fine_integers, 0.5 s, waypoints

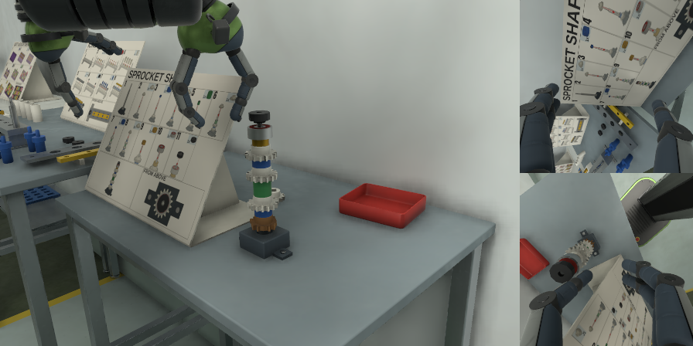R 323 -118 229, 1 0 -100, -77 64 -1, 41, tips 0 -28 145, 12 30 147, -12 30 146. L 401 221 264, 69 0 -72, -72 0 -69, 126, tips 0 75 145, 12 -74 147, -12 -74 147. Base. Camera -205 -493 350, 82 48 -32, 49 -87 -4
32317,-11791,22941,-13385,28367,-73,4094,0,-2822,14519,1151,2991,14671,-1151,2972,14633,40145,22084,26358,-17721,17740,-7188,12610,0,7517,14544,1151,-7394,14665,-1152,-7424,14651,0,0,0

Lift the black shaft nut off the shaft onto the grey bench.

36890,-15520,22798,-13342,28437,-18,4405,0,-3054,14528,1151,2956,14678,-1151,2923,14624,40390,22101,26259,-17726,17745,-7173,12610,0,7520,14542,1152,-7389,14668,-1152,-7425,14651,0,-40,0
